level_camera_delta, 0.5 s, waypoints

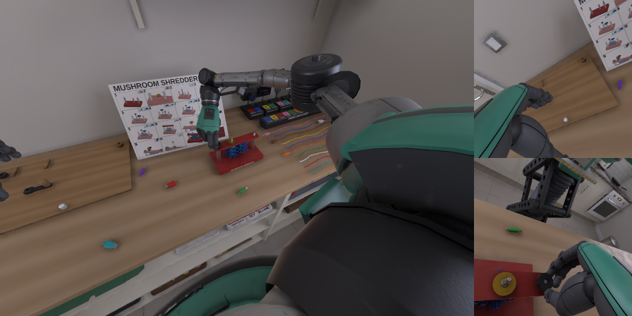R -74 408 444, -2 100 0, -3 0 -100, 10, tips 12 34 123, 21 64 125, 6 54 122, -10 43 56, -22 42 51. L -435 249 182, 0 100 0, 60 0 -80, 96, tips 15 12 123, 21 -106 124, 4 -106 125, -13 -107 122, -28 -104 102. Base. Head -37 46. Camera 527, 2 74 67, 100 -2 0

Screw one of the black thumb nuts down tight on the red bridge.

R511499499500492499490t500499500i500501500m500501500r500500500l500500500 L502499499500500500500 B500500500 E500499
